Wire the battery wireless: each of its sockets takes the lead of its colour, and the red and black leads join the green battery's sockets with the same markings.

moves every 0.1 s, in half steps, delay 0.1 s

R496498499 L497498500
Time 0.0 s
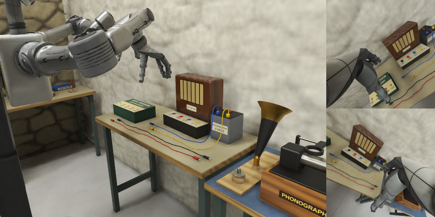C518 R487552524500600500582500557104t509490633i525612635m507613635r489613631e453515424 L450543623500600500418500443104t509510633i525388635m507387635r489387631e366496674

B503504500
B511513500
B521525500
B530536500
B535543501
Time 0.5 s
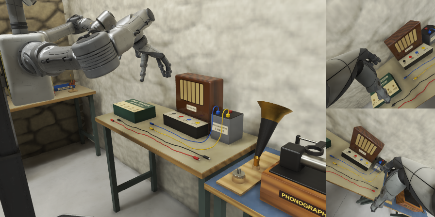C518 R488552534500600501582500557104t509490633i525612635m507613635r489613631e455515436 L451542633500600500418500443104t509510633i525388635m507387635r489387631e366497685

L496502509 B537545501
B533540501
B526532500
B516519500
hold
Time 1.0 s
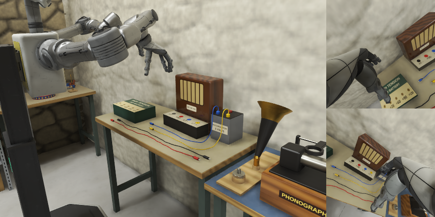C518 R490552560500600499582501557104t509490633i525612635m507613635r489613631e456514459 L452543659500600499418499443104t509510633i525388635m507387635r489387631e369496709

hold
hold
hold
hold
hold
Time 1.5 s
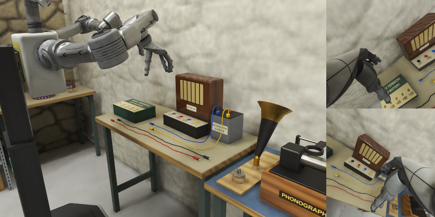C518 R490552558500600500582500557104t509490633i525612635m507613635r489613631e456514459 L453542657500600500418500443104t509510633i525388635m507387635r489387631e369496709

hold
hold
hold
hold
hold
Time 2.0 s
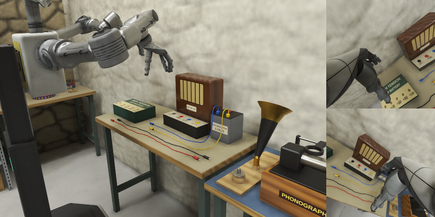C518 R490552559500600500582500557104t509490633i525612635m507613635r489613631e457514459 L453543658500600500418500443104t509510633i525388635m507387635r489387631e369496709

Ri499500500m500496500
Ri497500500m499475496r499483501
Ri494500500m499446477r499454491
Ri493500499m500445458r500435460
Rm501467455r501453443
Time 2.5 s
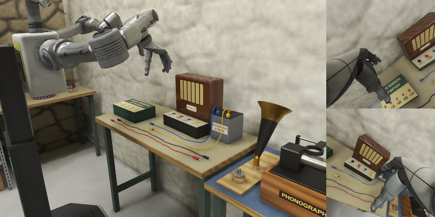C518 R490552559500600500582500557084t509490633i520612635m506568621r488577627e457514459 L453543658500600500418500443104t509510633i525388635m507387635r489387631e369496709

Rm501488474r502481454
hold
Rm500499494r500500494
Rr500500498
hold
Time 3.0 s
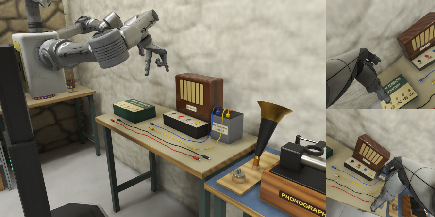C518 R490552559500600500582500557073t509490633i517612634m506547582r489543572e457514459 L453543658500600500418500443104t509510633i525388635m507387635r489387631e369496709

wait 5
R494498501502500501500t500502501i499498501 L496498502
R490500508507502505500t501506501i500491502 L493496507
R483502517515506513500t502509501i500487502 L491494513
R474506533528510527500t501510500i500487500 L489492516
R465506546540514538500i500490498 L489492519
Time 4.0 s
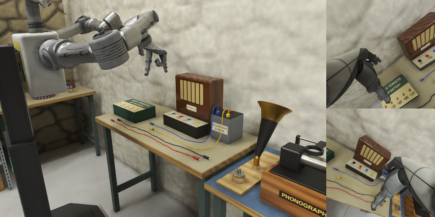C518 R489552561496600505583501555064t509495634i516603636m506547581r489543571e457516459 L452542659500600500418500443104t509510633i525388635m507387635r489387631e368496709

R456500559554520552500i500491495 L486490527
R450492568563526566500t501502498i500491492 L482486536
R453480567568528577500t501506499i500491490 L477484543
R458468563567528581500t502509496i500491493 L477484547
R467460555567526586500t502510493i500491497 L476482549
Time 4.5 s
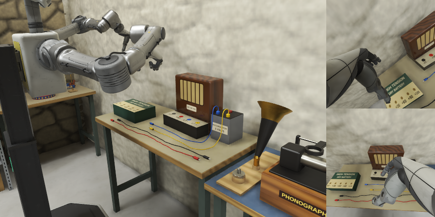C518 R477550578457574552588520544045t511505633i516585627m506547581r489543571e457537460 L449540667500600500418500443104t509510633i525388635m507387635r489387631e360496712

R474456548565524589500t502509490i501490499 L474480550
R484454537561522591500t502509493i501495500 L474480550
R492454529558518595500t502509496i501495500 L475480553
R503456519554514597500t501509499 L475480553e454494509
R512460514550510599500t501507500 L472482554e453492508
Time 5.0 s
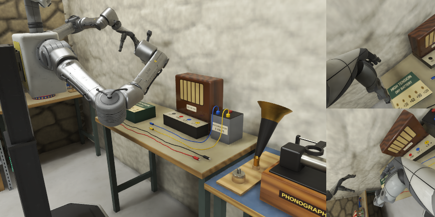C518 R472536590445492583565559549024t515521623i518574624m506547580r489543571e451568467 L443535679500600500418500443104t509510633i525388635m507387635r489387631e348495716

R521468508548506602500t501506500 L473480552e454492507
R528476502547502604500 L475480553
R536488498545498603500t500502499i500497499m500500499 L475480553
R539500496543496603500t500502500i499500500m500500499 L475482553
R544512497538492602500t500501500m500499500 L474482550
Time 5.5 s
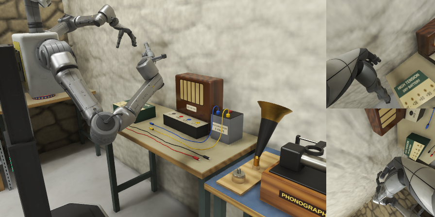C518 R481526591489426566507566575014t516529622i518571624m506547580r489543571e439591479 L438531693500600500418500443104t509510633i525388635m507387635r489387631e336493718

R547522496537488604500i500501500m500500501 L474480550
R548536497534486605500 L474478550
R548550502533484606500 L474480550
R543564508530482604500 L475480553
R540576513527482604500 L476480552
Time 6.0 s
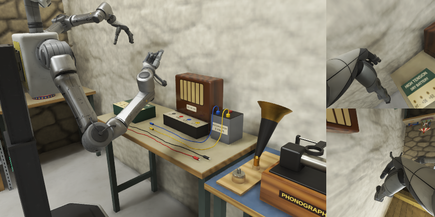C518 R496534589556430545454519587013t516530622i518572624m507547580r489543571e429603487 L432526707500600500418500443104t509510633i525388635m507387635r489387631e326493718

R535590520522482608500 L477480550
R532600525518482607500 L476480549
R524612529512484608500 L478482546e478492497
R517622531509486609500 L479482544
R505632531505492611500 L480482542
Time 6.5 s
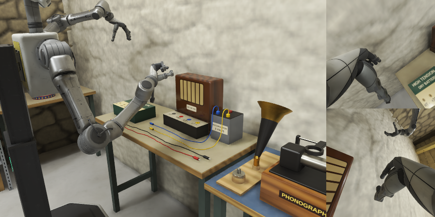C518 R507560595587494549454455577013t516530622i518572624m507547580r489543571e427604487 L426522720500600500418500443104t509510633i525388635m507387635r489387631e318492718

R499638529502496612500 L481484538
R487638525500502612500 L484488530
R478634521498508611500 L488490521
R466628518496514610500e519502521 L491492513
R457620516494518610500e517508529 L492492511
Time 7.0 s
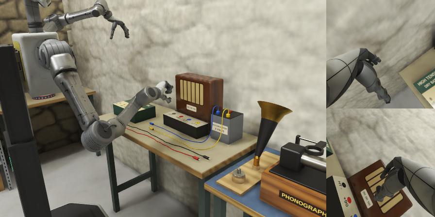C518 R505599603554567551513434574013t516530622i518572624m507547580r489543571e432600485 L422519729500600500418500443104t509510633i525388635m507387635r489387631e314491717

R446610514491520606500 L494494508
R442600510489522600500
R442590506488520584500
R447578502487516567500
R461564500490512546500
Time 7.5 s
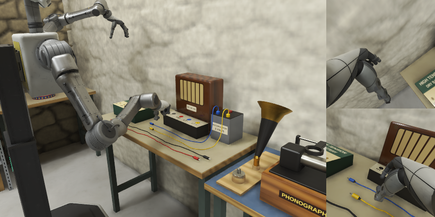C518 R487630606483589541572483568013t516530622i518572624m507547580r489543571e433603493 L421518731500600500418500443104t509510633i525388635m507387635r489387631e314491717

R474550499492508529500
R487536498495504514500
R495524497
R500510497
hold
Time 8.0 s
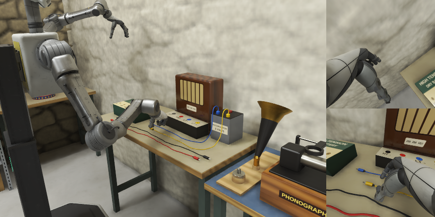C518 R482640606468587538577500564013t516530622i518572624m507547580r489543571e432605495 L421518731500600500418500443104t509510633i525388635m507387635r489387631e314491717

hold
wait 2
L498498496
L496496495
hold
hold
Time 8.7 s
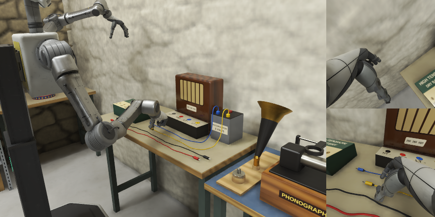C518 R482641606468587538576500564013t516530622i518572624m507547580r489543571e432605495 L421518731500600500418500443104t509510633i525388635m507387635r489387631e314491717

L500498497
R498498499
R493506507
R484514516
R477524526
R475532529
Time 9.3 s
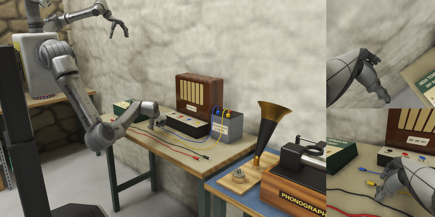C518 R480643609468587538576500564013t516530622i518572624m507547580r489543571e431606497 L421518731500600500418500443104t509510633i525388635m507387635r489387631e314491717

R477530526
R485524514
R494514505
R496508502
R497506500
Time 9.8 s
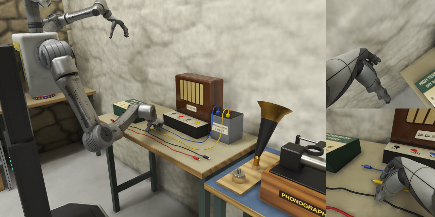C518 R476648613468587538576500564013t516530622i518572623m507547580r489543571e427609502 L421517731500600500418500443104t509510633i525388635m507387635r489387631e314491717

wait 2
Rt500502501i500497501
Rt500504501i500496501
Ri500496501
Rt501504500i501495500
Rt501504500i501495500
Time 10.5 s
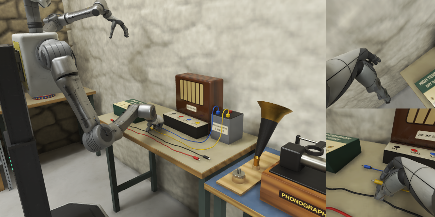C518 R477648614468587538576499564008t517533622i518568624m507547580r489543571e427609502 L421518731500600500418500443104t509510633i525388635m507387635r489387631e314491717

Rt500504500i500495500
Rt501504500i500495500
Rt501504501
Rt500504499i500496498m500500499
Rt501514494i502486492m500500497r500500497
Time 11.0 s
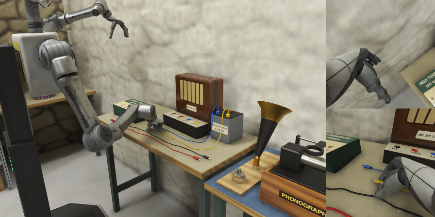C518 R476649614468587538576499564001t518537622i519563624m507547580r489543571e427610502 L421518731500600500418500443104t509510633i525388635m507387635r489387631e314491717

Rt502523489i505477485m500500496
Rt502526488i505476484r500500497
R500500497t502525489i505477485m500500497r500500497
R500494497t503525489m500500497r500500497
R499482494t502525489m500500497r500500497
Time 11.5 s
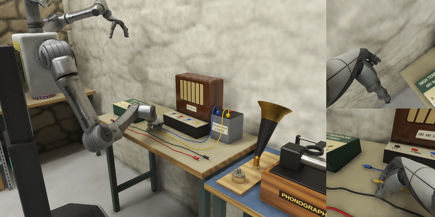C518 R476649614468587538576500564000t518539621i520561622m507547575r489543567e427610502 L421518731500600500418500443104t509510633i525388635m507387635r489387631e314491717

R499464487t502523489i504479487m500500497r500501497
R500458483t501518493i503483491m500500497r500501497
R500462483t501512496i502488495m500500497r500501497
R500474486t500510496i501490495m500500497r500501497
R499486492t500511496m500500497
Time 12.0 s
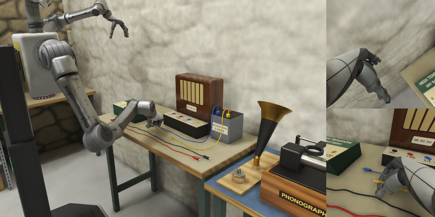C518 R476642611468587538577500564000t518539622i520561623m507547571r489544562e428608499 L421518731500600500418500443104t509510633i525388635m507387635r489387631e314491717

Rt501511496m500501498r500501499
Rt500511496r500502499
Rt500511496m500501499
Rt500511496
R501496498t500511496
R507490497497496493500t500511496
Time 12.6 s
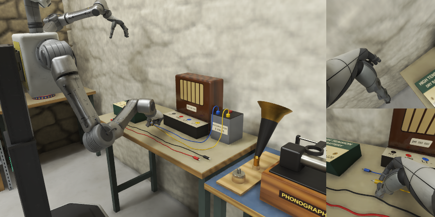C518 R476640610468587538576500564000t518539622i519561623m507548567r489547560e429608498 L421518731500600500418500443104t509510633i525388635m507387635r489387631e314491717

R516480494494492484500t500511496
R536470486486486468500t500511496
R558464480481480455500t500511496
R577464473477476445500t500511496
R586466472477474442500t500511496
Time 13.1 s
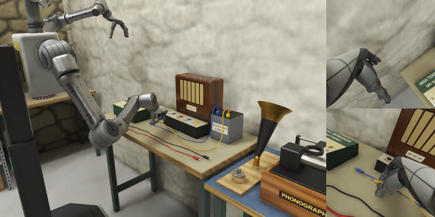C518 R486634607488596526567489573000t518539622i519561623m507548567r489547560e436603497 L421518731500600500418500443104t509510633i525388635m507387635r489387631e314491717

R589468470475474441500t501514494i503487493
R588468469475472441500t501517493i503484491r500500501
R588470469475472441500t501519491i503482489
R588470469475474441500t502522490i502479487
R588472469475474441500t502524488i500478486
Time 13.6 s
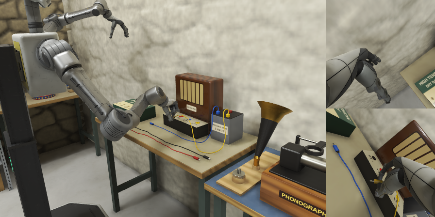C518 R511627599534594507538479590000t518539622i523560623m507548567r489547560e449592493 L421518731500600500418500443104t509510633i525388635m507387635r489387631e313491717

R588472469475474441500t503526487i503477485
R586476468475474441500t503525487i505477485
R583480468477474442500t503525487
R569494475480476449500t503525487
R553508483484480457500t503525488
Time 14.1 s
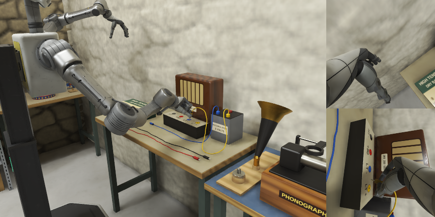C518 R535620591575566502507489599000t518539621i519560622m507548567r489547560e455584489 L421518731500600500418500443104t509510633i525388635m507387635r489387631e313491717

R530518492491488471500t503525488
R514518498494494484500t503525488
R502510501t502523489i504479487
Rt501518492i503484491m500501499r500500499
Rt501513495i502489495r499500498
